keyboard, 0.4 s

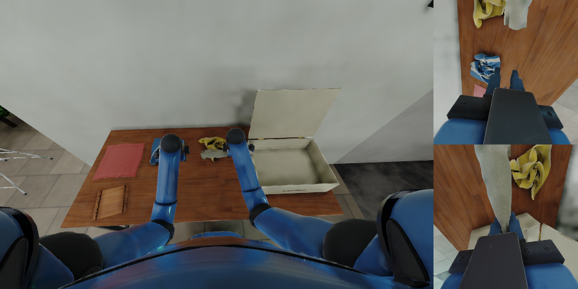R 76 675 440, -1 96 27, -3 -27 96, 19. L -172 637 405, -1 93 37, 12 37 -92, 25. Base. Camera 907, 0 80 60, 100 0 0

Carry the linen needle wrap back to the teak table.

R> x9 B -1 16 0.0
